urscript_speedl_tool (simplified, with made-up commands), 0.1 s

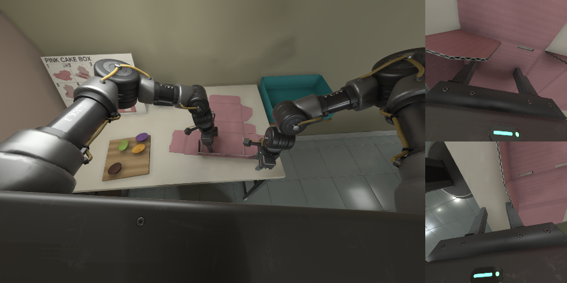R 199 625 252, -7 100 -1, 7 1 100, 41. L -5 666 381, 17 99 -1, 7 0 100, 80. Base. Head 3 60. Camera 682, 0 87 50, 100 0 0

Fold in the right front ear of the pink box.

right: speedl(in_tool([0.081, 0.075, -0.001, -0.26, -0.03, 0.03]), a=5)
right: rq_move(135)
left: speedl(in_tool([0.000, 0.000, 0.000, 0.00, 0.00, 0.00]), a=5)
left: rq_move(69)
set_base([0.000, 0.000, 0.00])
set_head([0.00, 0.00])
